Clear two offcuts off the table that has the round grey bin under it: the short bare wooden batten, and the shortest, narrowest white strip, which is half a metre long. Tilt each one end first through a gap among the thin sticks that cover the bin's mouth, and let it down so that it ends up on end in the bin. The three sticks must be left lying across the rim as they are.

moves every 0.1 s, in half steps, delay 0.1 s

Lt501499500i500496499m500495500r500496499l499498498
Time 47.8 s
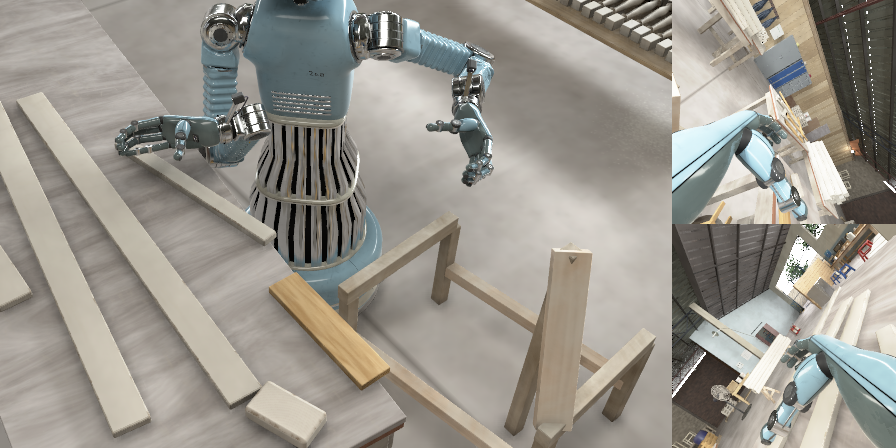C545 R411775576470496405405500530108t516523626i525655627m507655627r489656622l472656603e436834648 L568766569417484446449484584108t516477626i525345627m507345627r489344622l472344603e598796693

Lt499493502i501490495m500492498r498491496l497497498
Lt496492501m500492498r498491496
Lt496493501i501490495m500493498r499493497
Lt497495501r500495499l498496496
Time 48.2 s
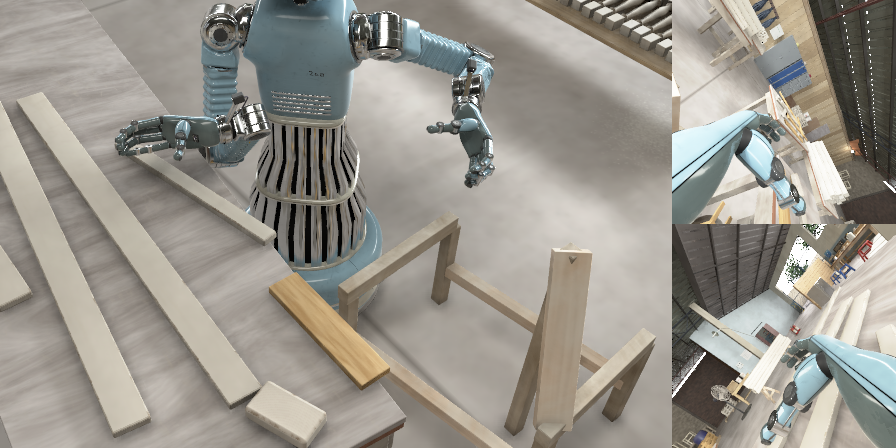C545 R411775576470496405405500530108t516523626i525655627m507655627r489656622l472656603e436834648 L568765569417484446449484584108t514471628i526336623m507337626r487336619l469342601e598796693

Lt500494501i500496498m500496500r500496499l499495495
Lt500494501i500498499m500497500r500496499l499495495
Lm500497500r500496499
Lt501494500m500497500
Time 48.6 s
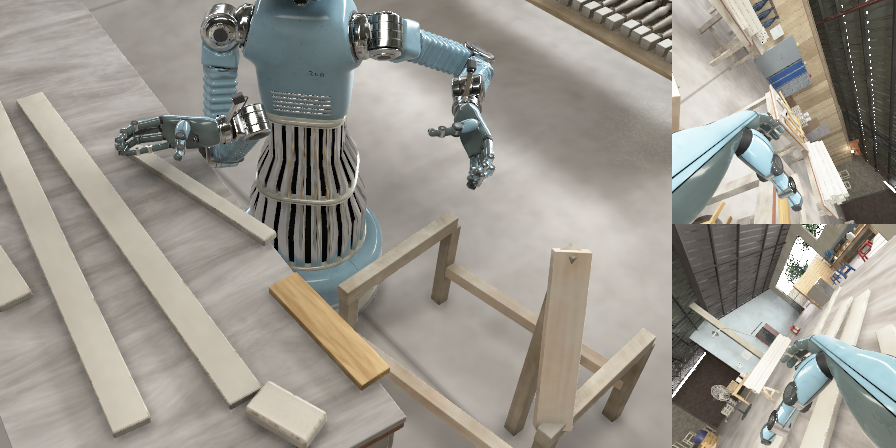C545 R411775576470496405405500530108t516523626i525655627m507655627r489656622l472656603e436834648 L568766569417484446449484584108t513465629i526330621m507332625r487330618l468337596e598796693

Lt501495500m500497500r500496499
Lr500497499
Lt500496499
Lt500496499
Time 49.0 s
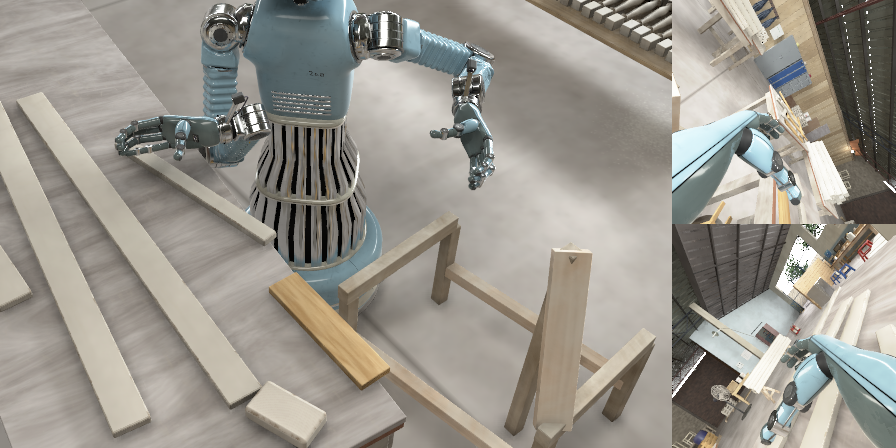C545 R411775576470496405405500530108t516523626i525655627m507655627r489656622l472656603e436834648 L568766569417484446449484584108t513459629i526330620m507328625r487326616l468336595e598796693

Lt501496499
Lt501493500
L496498496500502498500t501492500
L493496490498502496500t501492500
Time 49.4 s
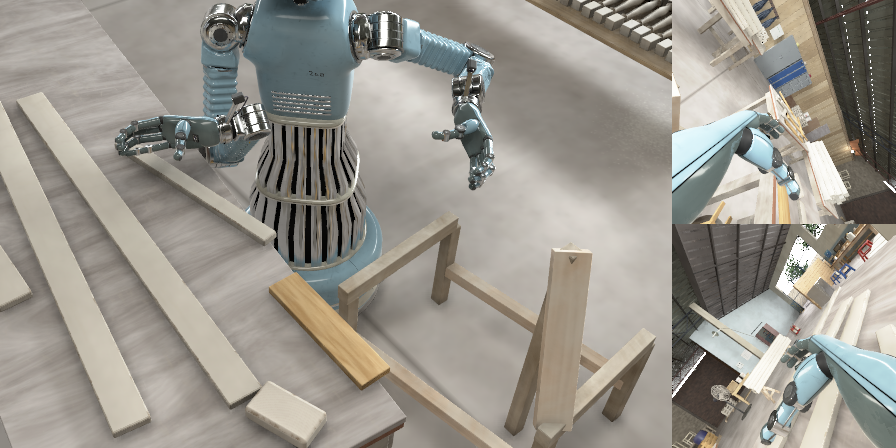C545 R411775576470496405405500530108t516523626i525655627m507655627r489656622l472656603e436834648 L568765569417484446449484584108t514454628i526330620m507328625r487325616l468336595e598796693

L489494481496504494500t501492500e503516472
L485490475496506492500t501492500e506518460
L482484471495506490500t501492499e511514450
L476480465495508486500e511516439
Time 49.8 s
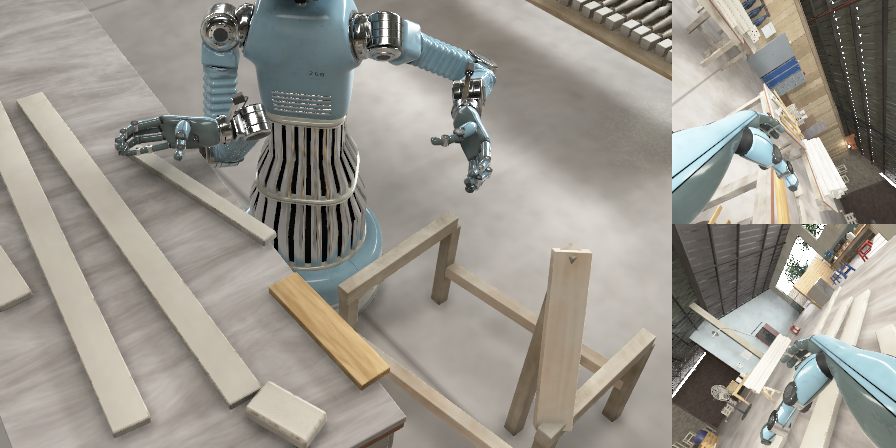C545 R411775576470496405405500530108t516523626i525655627m507655627r489656622l472656603e436834648 L565764564414488450451489587098t515444628i526330620m507328625r487325616l468336595e600798687

L470476458493510484500e512514429
L464470456491510479500e512508423
L458466452489512475500t500501500e509506414
L451466449489514473500e505504406
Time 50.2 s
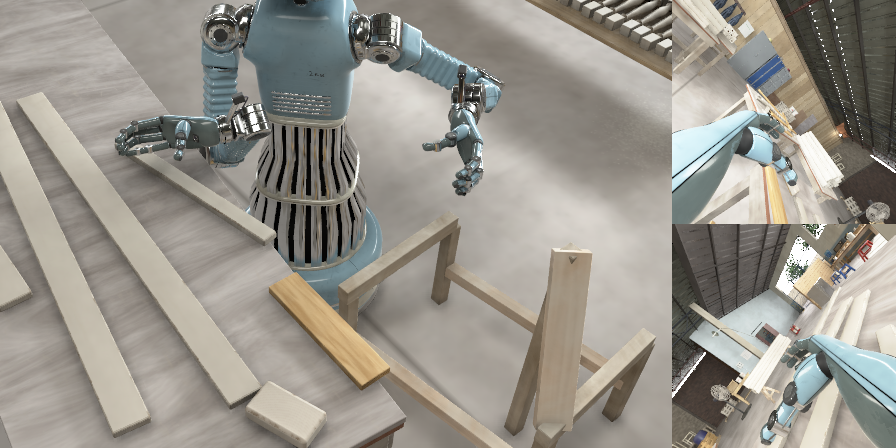C545 R411775576470496405405500530108t516523626i525655627m507655627r489656622l472656603e436834648 L557759555409497458458501591093t516438627i526330620m507328625r487325616l468336595e602800672

L439480447491516472500e501502402
L421500446494518468500e493500402
L403518447496522462500e485500399
L386532450496526458500e477496397
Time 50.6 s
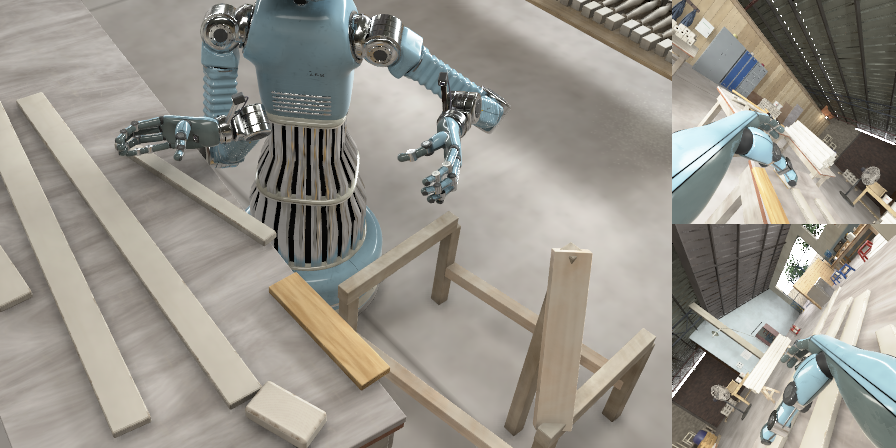C545 R411775576470496405405500530108t516523626i525655627m507655627r489656622l472656603e436834648 L541757543406517470473515595094t516439627i526330620m507328625r487325616l468336595e602800650

L376540453494528454500e473488396
L374540463491530447500e471478400
L377540473487532445500e471470404
L387540480485532443500e469462410
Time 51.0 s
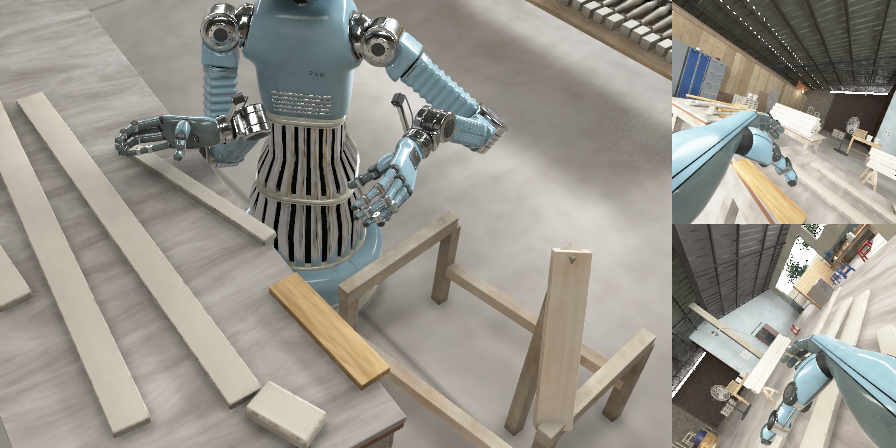C545 R411775576469496405405500531108t516523626i525655627m507655627r489656622l472656603e436834648 L514767535414550490503526597094t516439627i526330620m507328625r487325616l468336595e597797627

L397540483483530441500
L411538487481528441500
L424538490479528441500
L441534489479528441500e471440438
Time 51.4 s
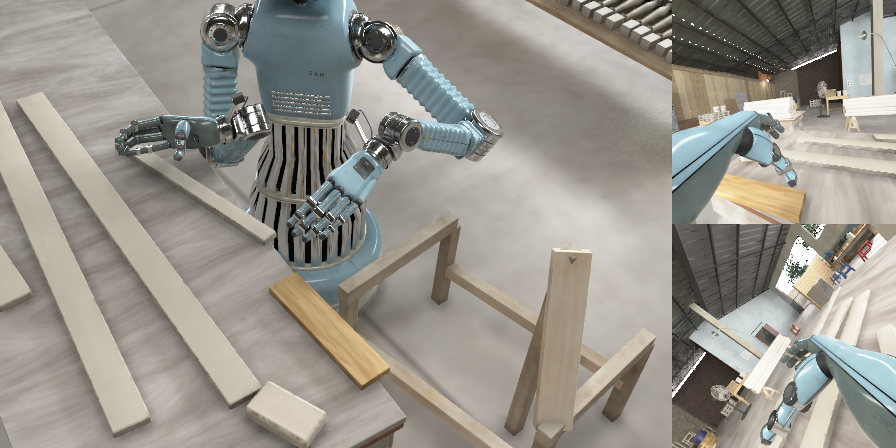C545 R411775576469496405405500531108t516523626i525655627m507655627r489656622l472656603e436834648 L494778532443582498538529588094t516439627i526330620m507328625r487325616l468336595e589788609

L457530488479524443500e475436449
L473526487479522447500e476440459
L483522487481520451500e478444465
L493518486482518455500e480446471
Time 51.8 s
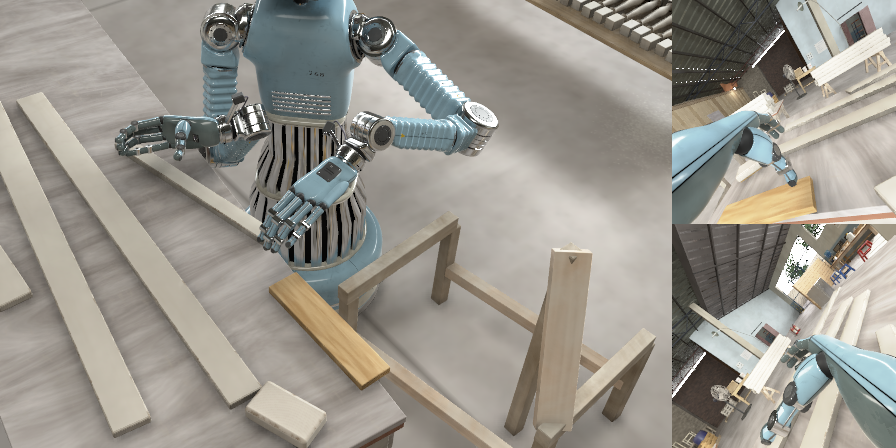C545 R411775576469496405405500531108t516523626i525655627m507655627r489656622l472656603e436834648 L487785528481598490565520574094t516439627i526330620m507328625r487325616l468336595e583774597

L501512484484516459500e483450479
R500498502 L505506486486512465500e485456483
L507504486488510471500e489464487
L509502488491508476500e492472492
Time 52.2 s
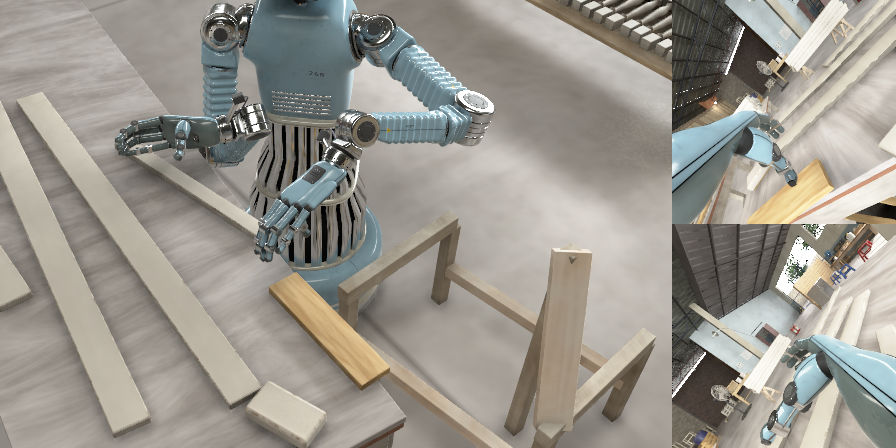C545 R411775576470496405405500530108t516523626i525655627m507655627r489656622l472656603e436834648 L489788524512597478577505563094t516439627i526330620m507328625r487325616l468336595e578761591

L508498492493506482500e492478494
L504498494495504490500e496486498
L502500498
hold
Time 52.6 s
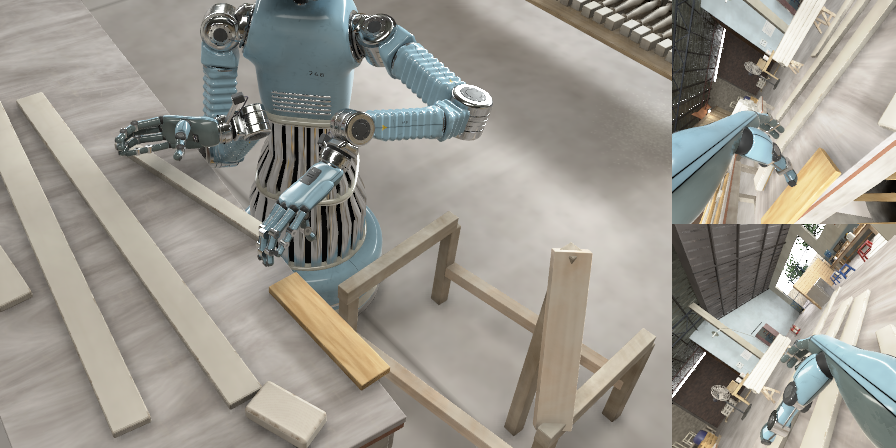C545 R411775576470496405405500530108t516523626i525655627m507655627r489656622l472656603e436834648 L490787522520595474580500561094t516439627i526330620m507328625r487325616l468336595e577758590

hold
hold
L500532498
L500566496500498498500
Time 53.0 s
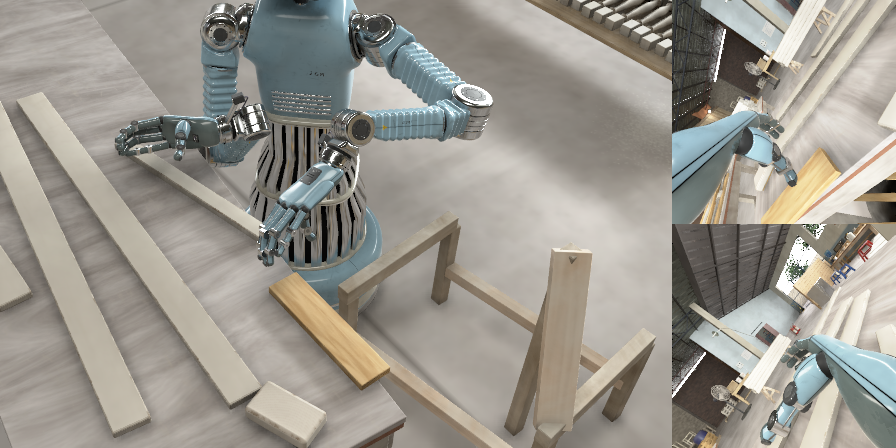C545 R411775576470496405405500530108t516523626i525655627m507655627r489656622l472656603e436834648 L490790522519595474580500561094t516439627i526330620m507328625r487325616l468336595e578760590

L500580496
L500576498
L500572498
L500564498
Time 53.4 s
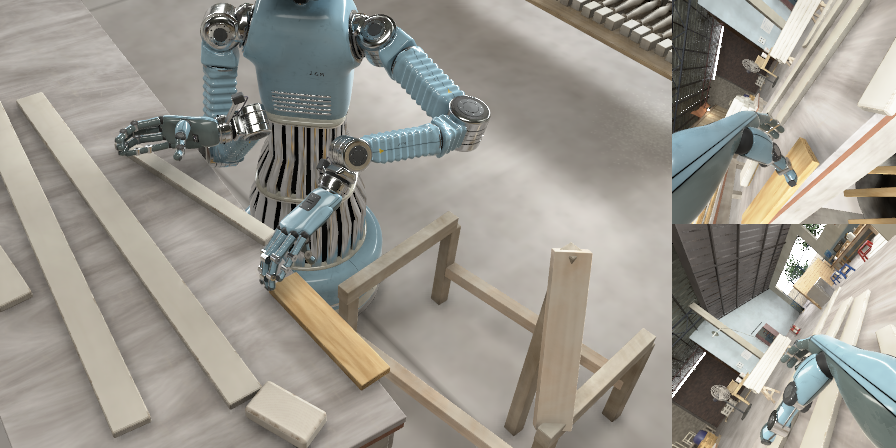C545 R411775576470496405405500530108t516523626i525655627m507655627r489656622l472656603e436834648 L491808521520594474579500561094t516439627i526330620m507328625r487325616l468336595e577769591

L500544500500500500500
L502526502
L500512502
hold
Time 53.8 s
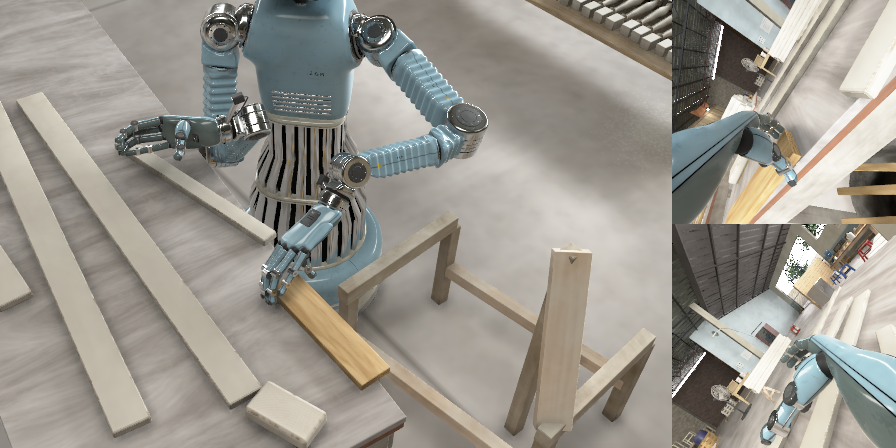C545 R411775576470496405405500530108t516523626i525655627m507655627r489656622l472656603e436834648 L491815521520594474579499561094t516439627i526330620m507328625r487325616l468336595e577772592

hold
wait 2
Lt500496500i499509505m500507502
Lt498491500i500510505m500510504
Li500510505m500510504
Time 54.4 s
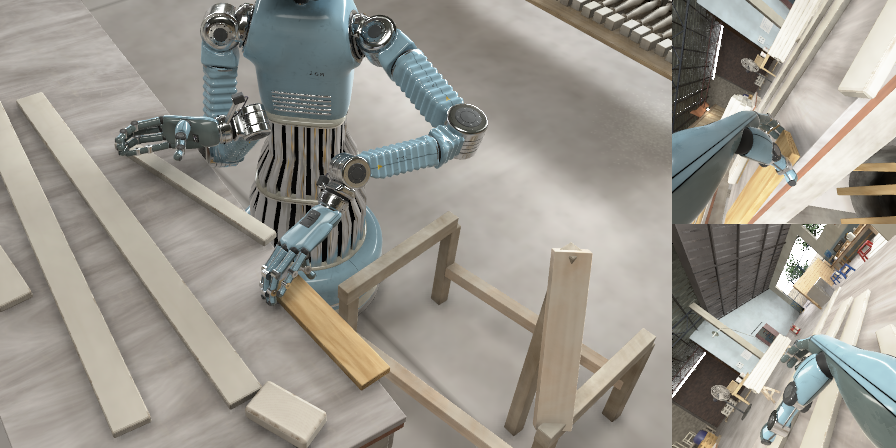C545 R411775576470496405405500530108t516523626i525655627m507655627r489656622l472656603e436834648 L491815521520594474579500561088t516437627i526334623m507332626r487325616l468336595e577772592

Lt499493500i500508504m500510504
Lt500494500i500508503m500509502
Lt501495500i500510504
Lt501495500i500510504m500505501
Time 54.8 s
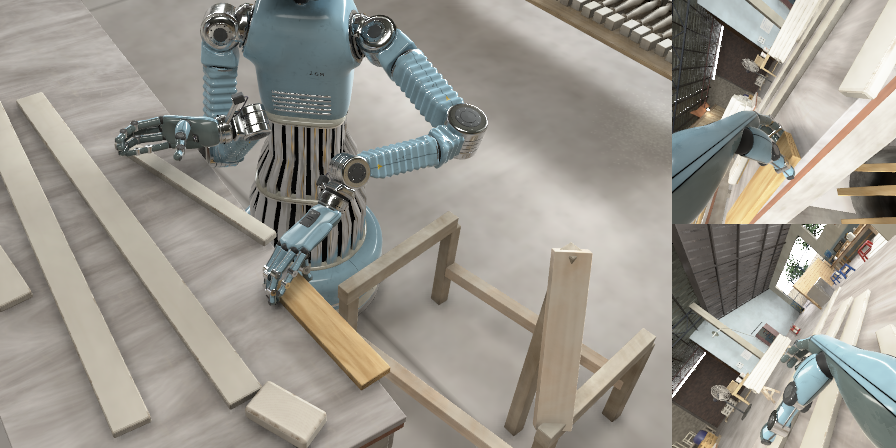C545 R411775576470496405405500530108t516523626i525655627m507655627r489656622l472656603e436834648 L491814521520594474579500561068t515428627i526344627m507344630r487325616l468336595e577772592

Lt501495499i500510504m500507501
Lt502491498m500507501
Lt502486496
Lt502488497
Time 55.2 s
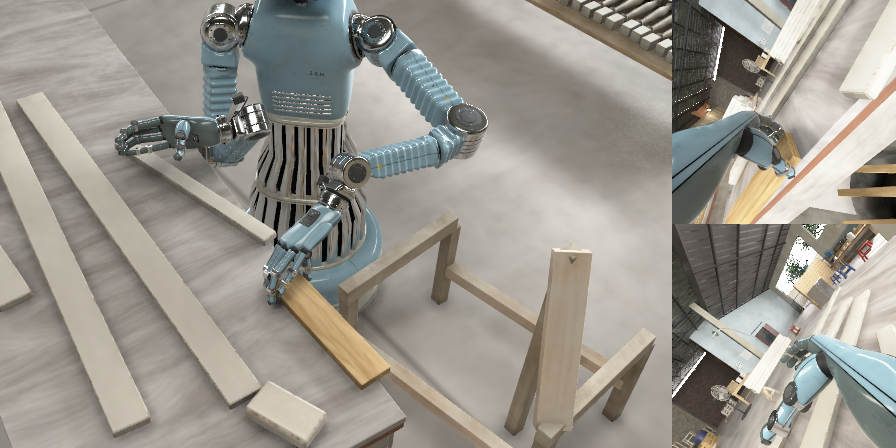C545 R411775576470496405405500530108t516523626i525655627m507655627r489656622l472656603e436834648 L490814521520594474579501561066t515428628i526346628m507346630r487325616l468336595e577772592

Lt502487496
L502498500t502485495
L502482500506500504500
L500460500511498513500
L500434498517498519500
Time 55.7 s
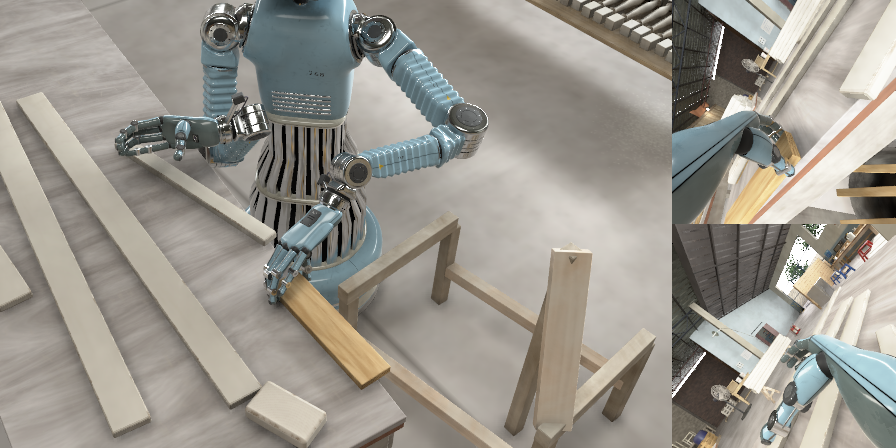C545 R411775576470496405405500530108t516523626i525655627m507655627r489656622l472656603e436834648 L491813521518595476579500561065t516425627i526344628m507344630r487325616l468336595e578772592

L502420500523498525500
L500414502520498529500e512466503
L500418502518496531500e512474505
L500422504518494531500
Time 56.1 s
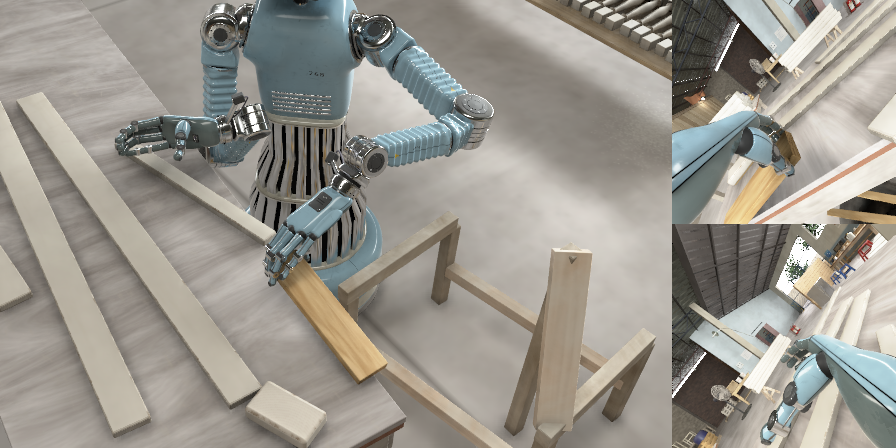C545 R411775576470496405405500530108t516523626i525655627m507655627r489656622l472656603e436834648 L490797522501600491578505563065t516425627i526344628m507344630r487325616l468336595e580765592

L500428506516492533500
L498434508514490533500
L498438508512490533500
L495442510510488533500
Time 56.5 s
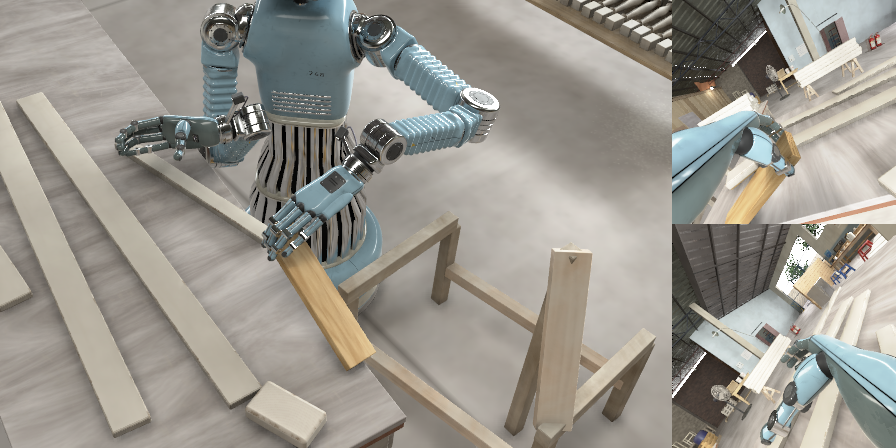C545 R411775576470496405405500530108t516523626i525655627m507655627r489656622l472656603e436834648 L489781524476597503571515568065t516425627i526344628m507344630r487325616l468336595e582763594

L495448512510486533500
L493454514510484531500
L493458516508482530500
L491462516506480530500
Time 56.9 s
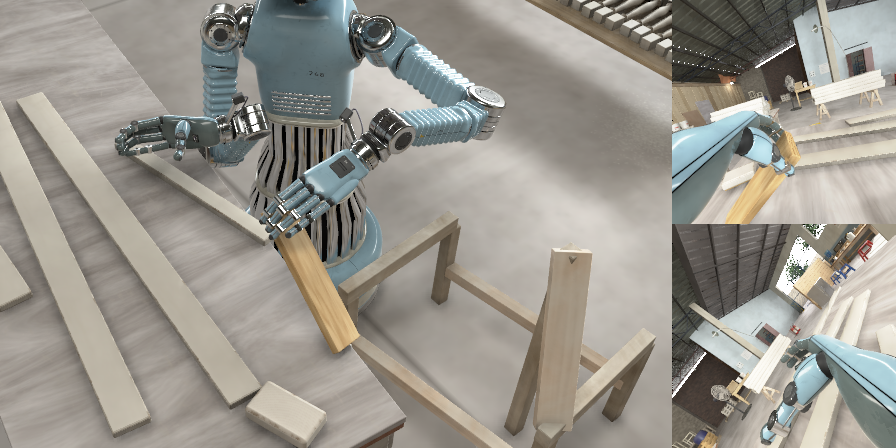C545 R411775576470496405405500530108t516523626i525655627m507655627r489656622l472656603e436834648 L487769526452588507558525577065t516425627i526344628m507344630r487325616l468336595e586763597

L491466516507480528500
L489472517505478528500
L487476519505476528500
L485478519505476526500
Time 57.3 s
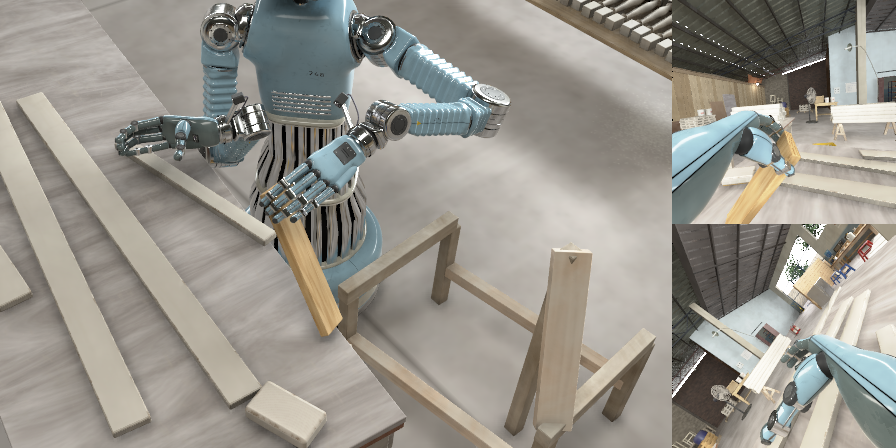C545 R411775576470496405405500530108t516523626i525655627m507655627r489656622l472656603e436834648 L483760530431573500535533588065t516425627i526344628m507344630r487325616l468336595e589767600

L485480517505476524500
L483482517503474524500
L487486517503472522500
L511484519501476518500
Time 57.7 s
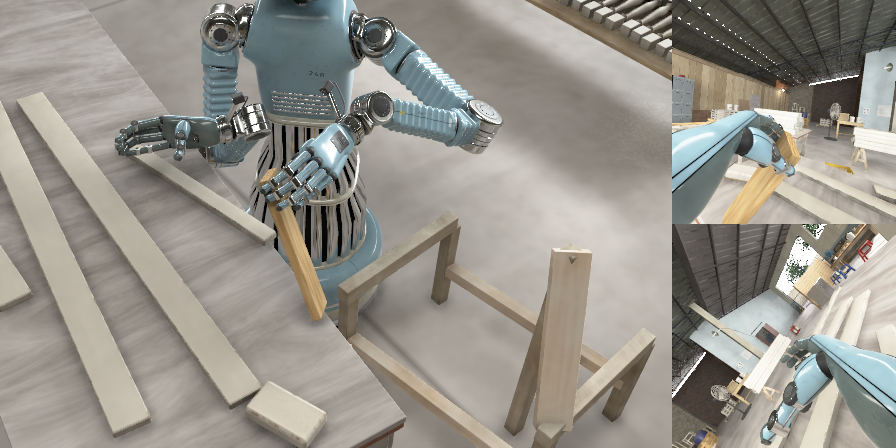C545 R411775576470496405405500530108t516523626i525655627m507655627r489656622l472656603e436834648 L480755533420558487510534593065t516425627i526344628m507344630r487325616l468336595e582779598

L539484520499484512500e517516519
L567494520498490508500e552500547
L581504516
L565512513500498500500
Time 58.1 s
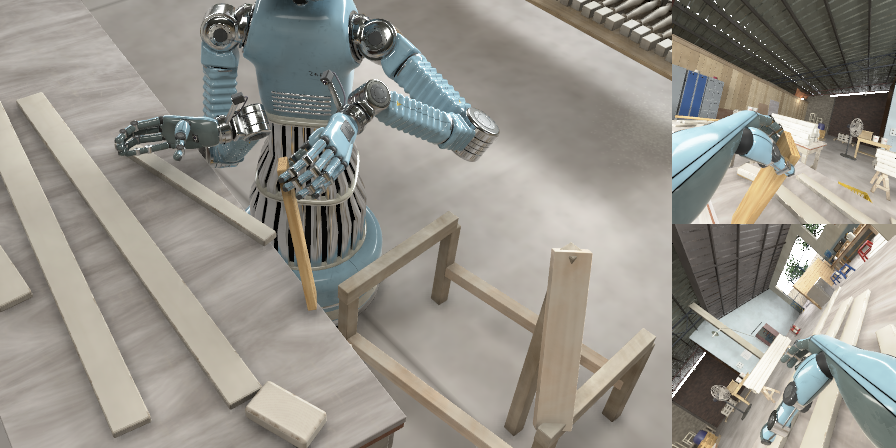C545 R411775576470496405405500530108t516523626i525655627m507655627r489656622l472656603e436834648 L488753536417551478496535594065t516425627i526344628m507344630r487325616l468336595e587781603

L540516508
L516512503500500500500
hold
hold
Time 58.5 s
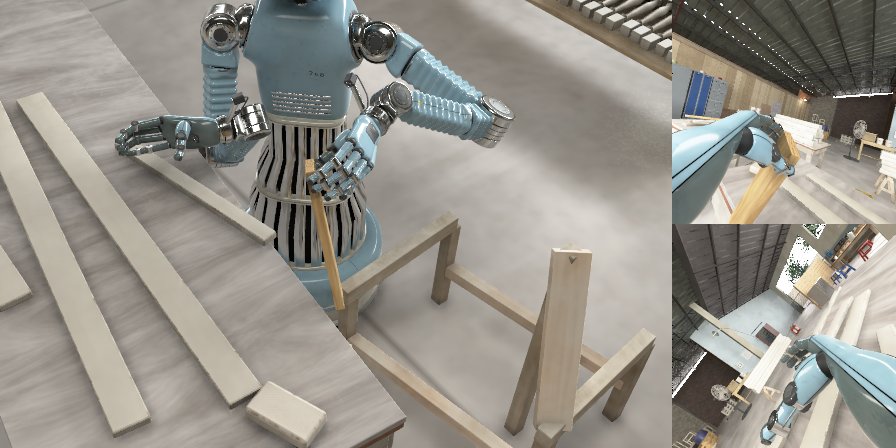C545 R411775576470496405405500530108t516523626i525655627m507655627r489656622l472656603e436834648 L498755538417550477495534594065t516425627i526344628m507344630r487325616l468336595e596781612

hold
L506514502
L512532505498498500500
L516558509498496502500
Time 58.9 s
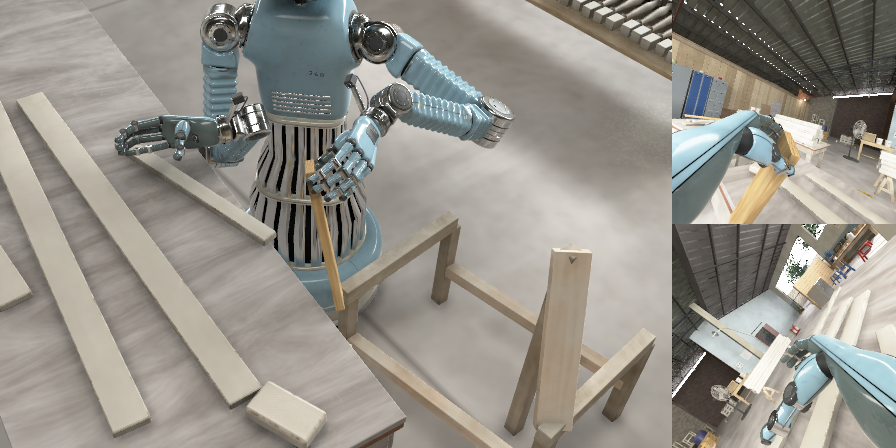C545 R411775576470496405405500531108t516523626i525655627m507655627r489656622l472656603e436834648 L498757538417550477495534594065t516425627i526344628m507344630r487325616l468336595e596782613

L517582513500496506500
L515598513500496508500e493584566
L509602515497498510500e482590573
L501604518495498512500e468596580
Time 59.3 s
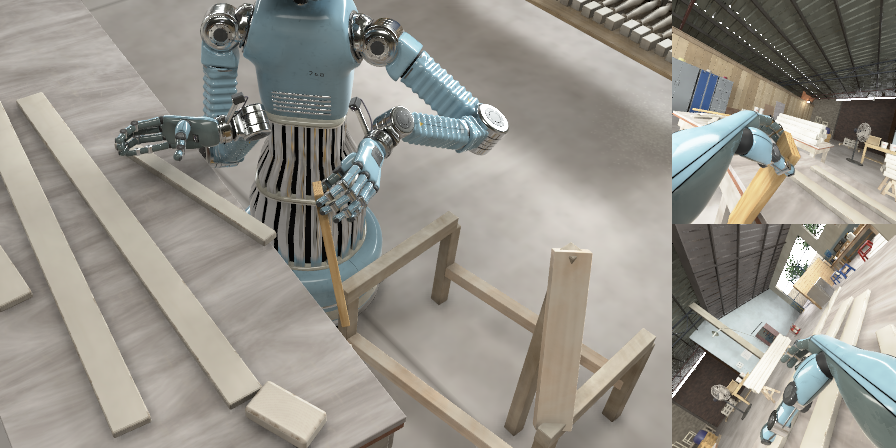C545 R411775576470496405405500530108t516523626i525655627m507655627r489656622l472656603e436834648 L502777540415546474490535593065t516425627i526344628m507344630r487325616l468336595e594802629

L499604522495498512500
L493602524497498514500
L489604523497498514500
L483602521495498510500
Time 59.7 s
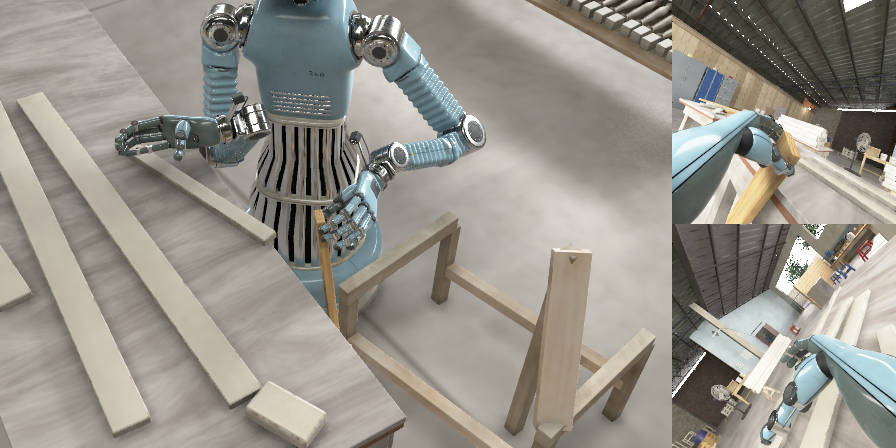C545 R411775576470496405405500530108t516523626i525655627m507655627r489656622l472656603e436834648 L501800545411536472485536592065t516425627i526344628m507344630r487325616l468336595e582822649

L479600519496496508500
L477600517498496506500
L475598515498496502500
L477588511
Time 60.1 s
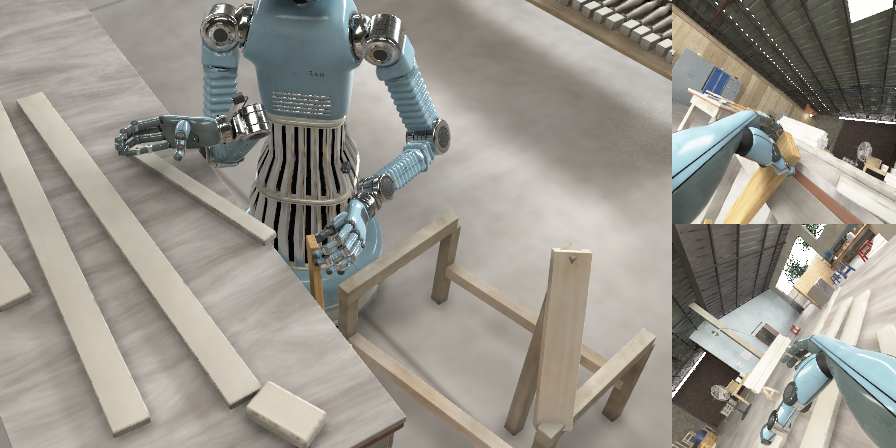C545 R411775576470496405405500530108t516523626i525655627m507655627r489656622l472656603e436834648 L497820548410531469481538591065t516425627i526344628m507344630r487325616l468336595e568831661

L481574509500498498500
L490552505
L494530502500500498500
L498514500
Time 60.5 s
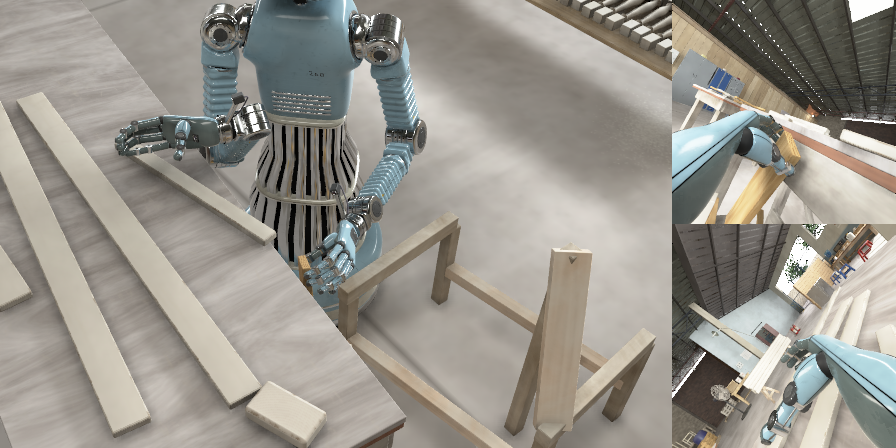C545 R411775576470496405405500530108t516523626i525655627m507655627r489656622l472656603e436834648 L493836550411531467480538590065t516425627i526344628m507344630r487325616l468336595e556835667

hold
hold
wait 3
L500496500
hold
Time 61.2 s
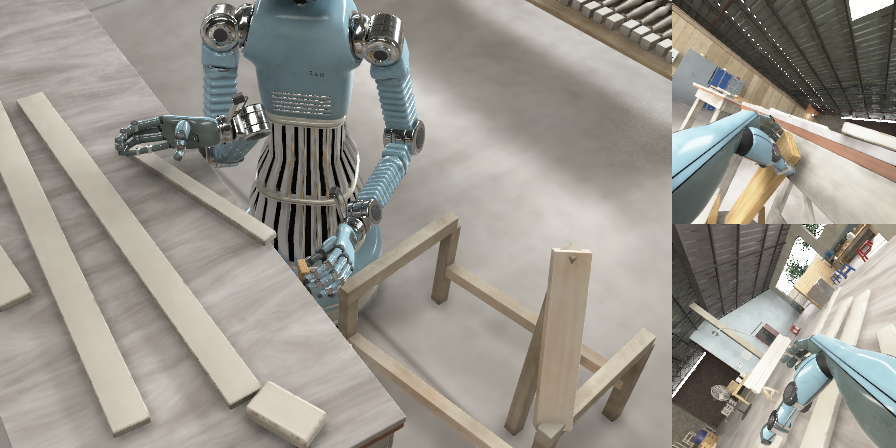C545 R411775576470496405405500530108t516523626i525655627m507655627r489656622l472656603e436834648 L493838550411532467480538590065t516425627i526344628m507344630r487325616l468336595e556835667

hold
hold
L500506500496502500500
L498516500494502502500
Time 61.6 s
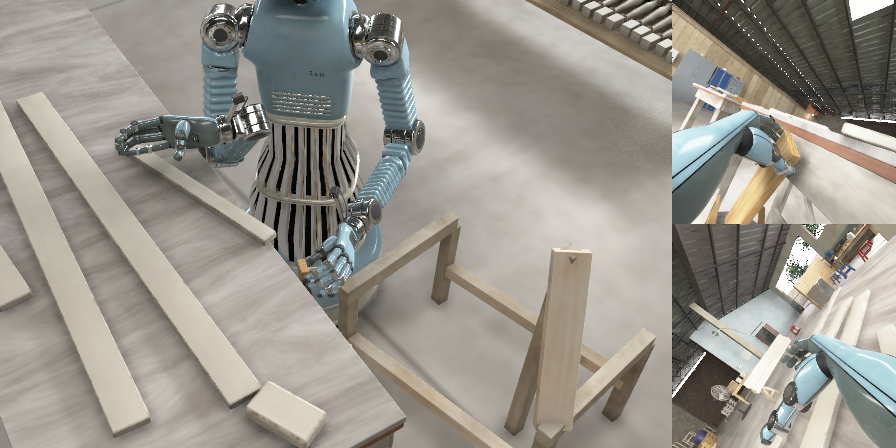C545 R411775576470496405405500530108t516523626i525655627m507655627r489656622l472656603e436834648 L493838550411531467480538590065t516425627i526344628m507344630r487325616l468336595e556835667

L496528500492502502500
L496538502490502501500
L502548502486500501500e456508496
L504554502486500501500e454508490
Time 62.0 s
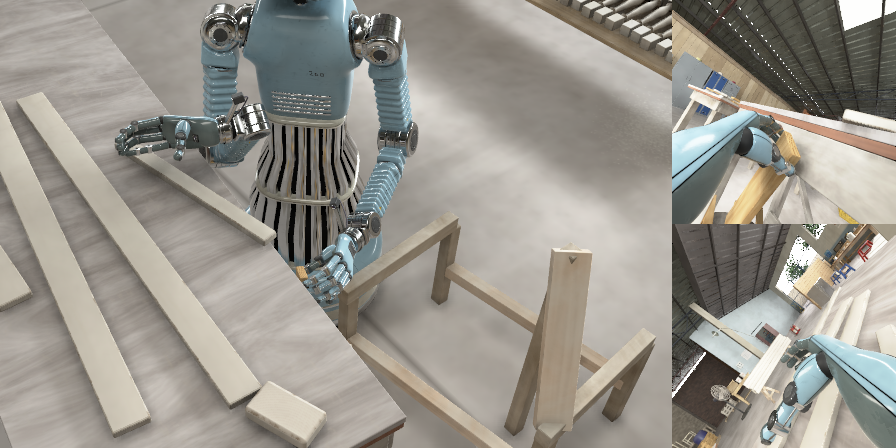C545 R411775576470496405405500530108t516523626i525655627m507655627r489656622l472656603e436834648 L493847550410527466481546587065t516425627i526344628m507344630r487325616l468336595e549836666

L504562502492500502500
L504570502498500502500
L504576502504500504500
L506578502510500507500
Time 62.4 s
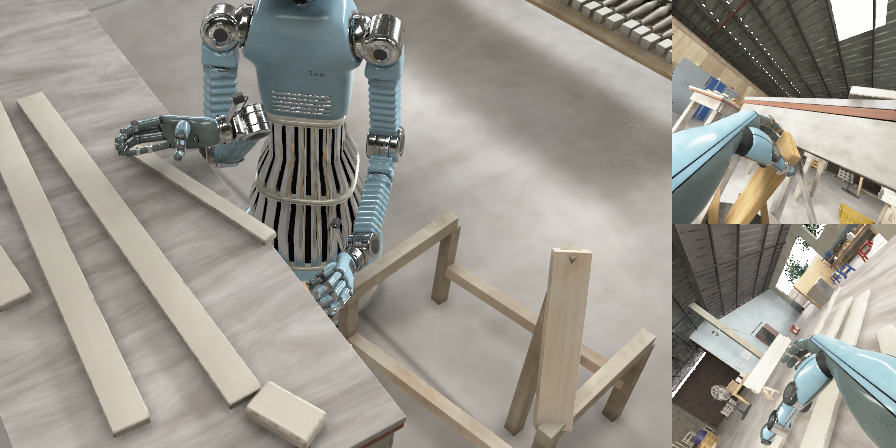C545 R411775576470496405405500530108t516523626i525655627m507655627r489656622l472656603e436834648 L493860551409524465480548585065t516425627i526344628m507344630r487325616l468336595e543837662

L504578500514502509500
L502576500515502511500
L502570496514502509500
L500560494512502509500
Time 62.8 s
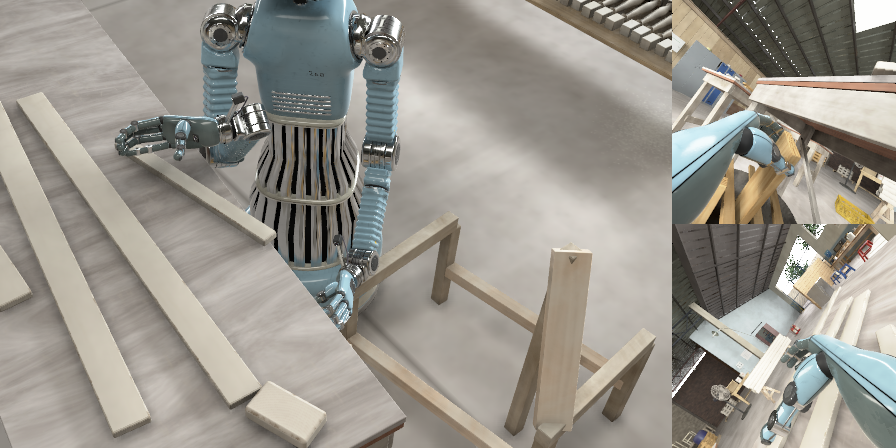C545 R411775576470496405405500530108t516523626i525655627m507655627r489656622l472656603e436834648 L494878551407520468478537590065t516425627i526344628m507344630r487325616l468336595e540837653

L500542492510502507500
L500524494506500504500
L500510496
hold
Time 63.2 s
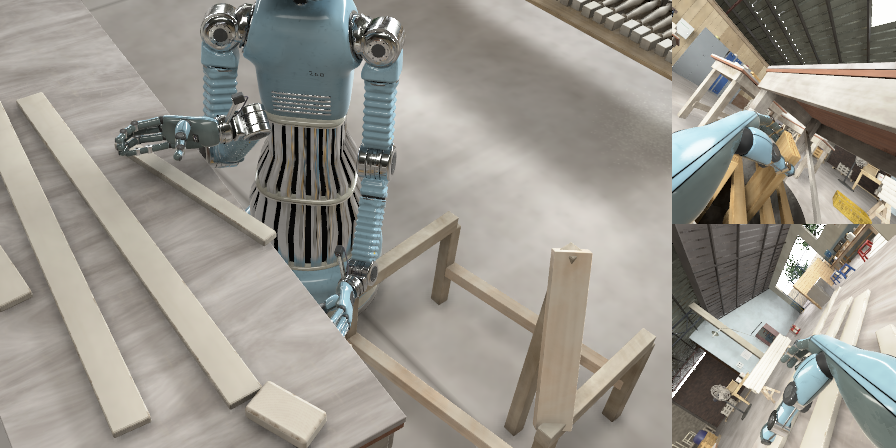C545 R411775576470496405405500530108t516523626i525655627m507655627r489656622l472656603e436834648 L494886549406517470476531592065t516425627i526344628m507344630r487325616l468336595e536835641

hold
hold
Lt502503500i501490495m500491497
Lt504514502m499490496
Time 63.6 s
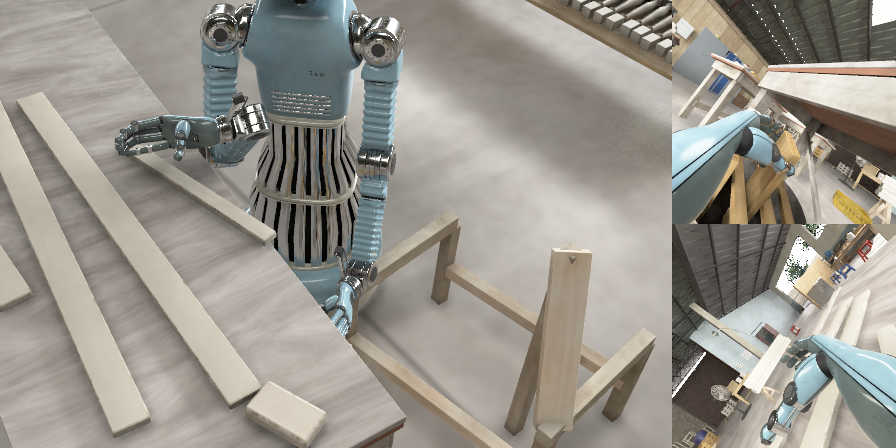C545 R411775576470496405405500530108t516523626i525655627m507655627r489656622l472656603e436834648 L494886549406518470476531592065t516425627i526344628m507344630r487325616l468336595e536835641

Lt504514503i501490495m499490496
Lt503512503i500491495m499493498
Lt500501501i500494497m500496500
Lt498499500m501497500
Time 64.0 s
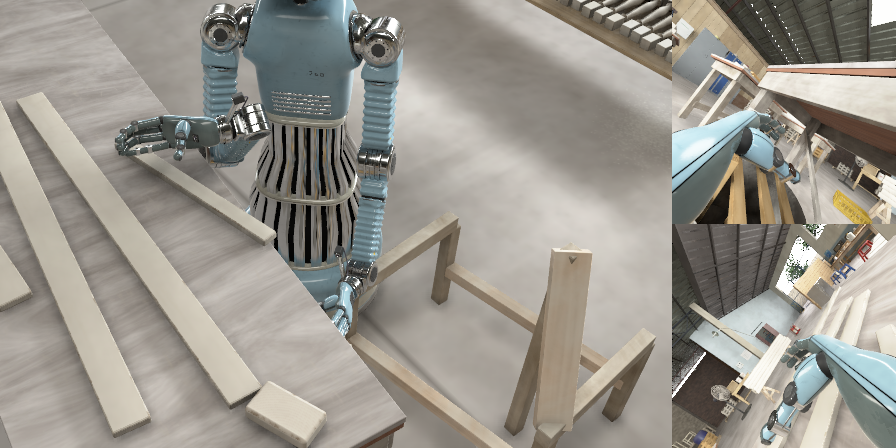C545 R411775576470496405405500530108t516523626i525655627m507655627r489656622l472656603e436834648 L494886549406518470477531592092t520438630i526330620m506331626r487325616l468336595e536835641

Li499500500m501497500
hold
hold
Lt499502500
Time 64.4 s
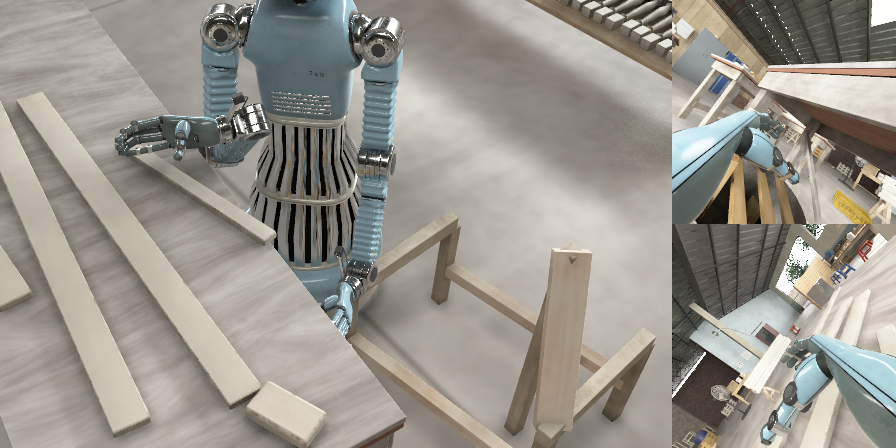C545 R411775576470496405405500530108t516523626i525655627m507655627r489656622l472656603e436834648 L494886549406518470477531592092t518437630i526329620m507328626r487325616l468336595e536835641

hold
Lt499503500
Lt500503500
R498500506 L500492500500502498500
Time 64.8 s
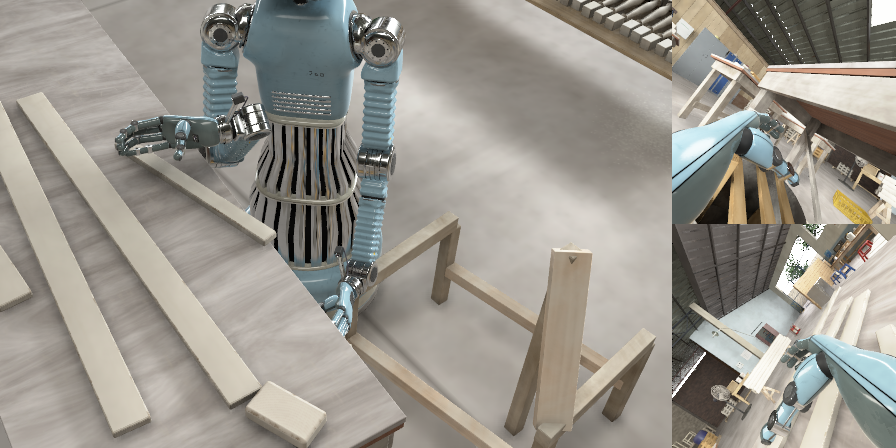C545 R411775576470496405405500530108t516523626i525655627m507655627r489656622l472656603e436834648 L494886549406518470477531592094t517440630i526329620m507328626r487325616l468336595e536835641

R497500514496502502500 L500478502498504492500
R495502524492506506500 L502458504497504486500t500501499
R492504534490508505500 L506434504497506482500t500501499
R492504542490508507500 L508418504495506478500t499502499
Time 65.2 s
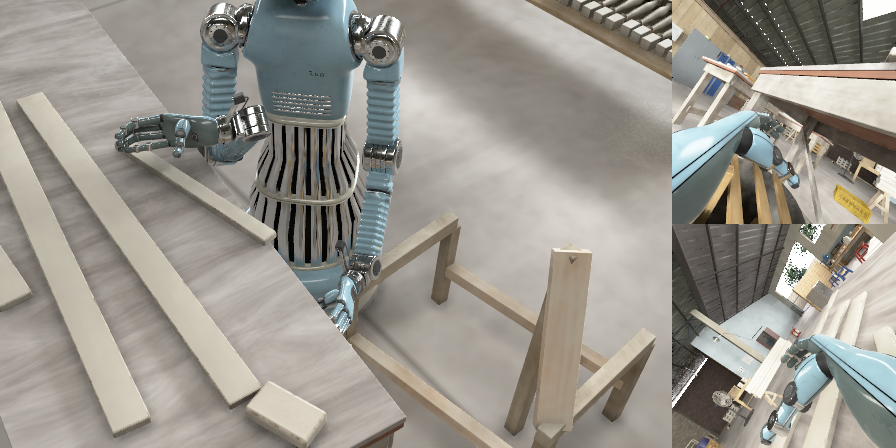C545 R409775581466490406406499534108t516523626i525655627m507655627r489656622l472656603e434835653 L494877550407527474483534593097t517442629i526329620m507328626r487325616l468336595e544837653

R491506556485510509500 L512404505495506474500t499503499
R488508567481514511500 L516392505497506474500t499504499
R490510578479516513500e469504562 L518386507497506474500
R490512580479516513500e484502573 L516386509497508474500t500503499
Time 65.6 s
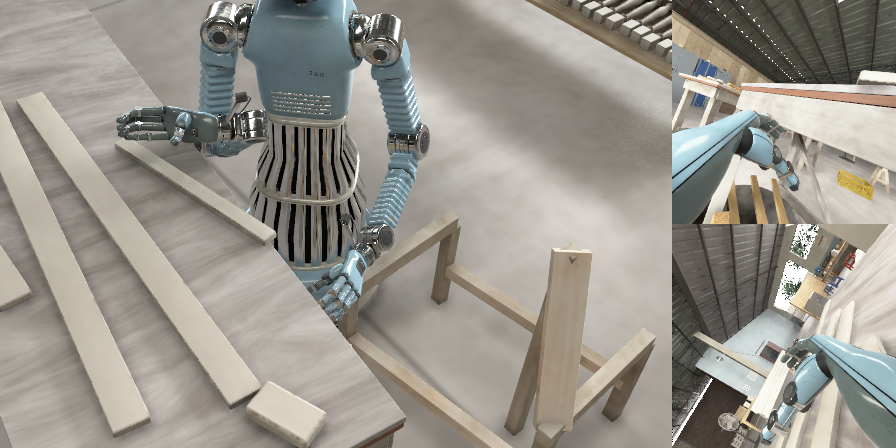C545 R407776593460478411409496542108t516523626i525655627m507655627r489656622l472656603e431836662 L498859551413543477494537593100t516445628i526329620m507328626r487325616l468336595e558834661

R492514580479516511500e504502582 L511386511497508474500
R496514578479516511500e500498574 L509386511497508474500
R496514570481514511500e499494564 L501388512497512472500t500501500
R497512560485512509500e515494561 L493390510499514472500e603374401
